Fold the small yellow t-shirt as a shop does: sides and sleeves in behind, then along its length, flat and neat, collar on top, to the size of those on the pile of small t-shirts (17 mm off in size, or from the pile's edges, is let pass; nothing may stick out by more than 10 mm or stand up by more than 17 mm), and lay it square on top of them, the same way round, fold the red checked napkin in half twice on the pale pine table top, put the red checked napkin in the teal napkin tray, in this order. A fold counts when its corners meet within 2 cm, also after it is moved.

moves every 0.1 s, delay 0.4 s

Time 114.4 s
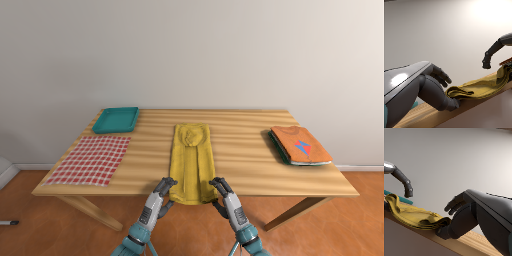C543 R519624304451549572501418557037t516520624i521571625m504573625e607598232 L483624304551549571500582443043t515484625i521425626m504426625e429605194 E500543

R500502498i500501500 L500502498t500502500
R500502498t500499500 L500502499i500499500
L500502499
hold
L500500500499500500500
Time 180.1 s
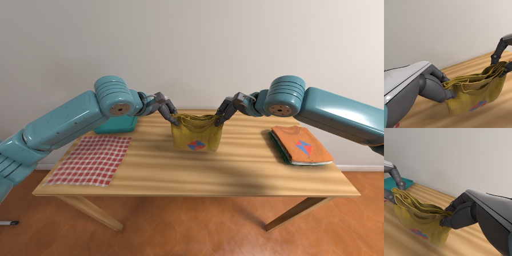C543 R523574346450587500501500600002t515537626i521553626m506554627e610548286 L486574347550586500499500400002t515463625i521447626m506446626e400560291 E500543

hold
R500500500
hold
hold
hold
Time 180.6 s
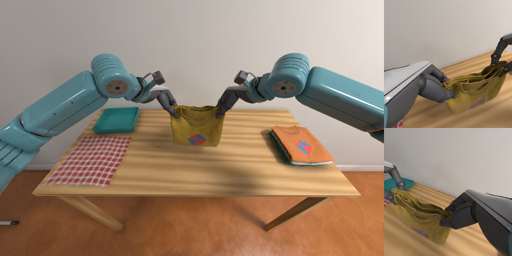C543 R523569348450587496501505600002t515537626i521553626m506554627e608545288 L486569348550586495499494400002t515463625i521447626m506446626e402555294 E500543

hold
hold
hold
hold
hold
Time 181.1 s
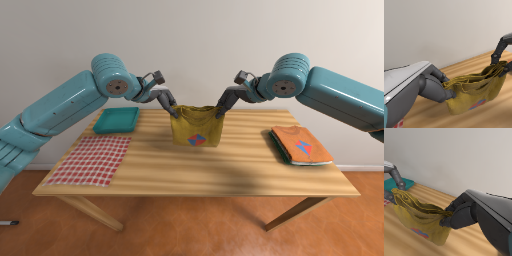C543 R523569348450587496501505600002t515537626i521553626m506554627e608545288 L486569348550586495499495400002t515463625i521447626m506446626e402555294 E500543

hold
hold
hold
hold
hold
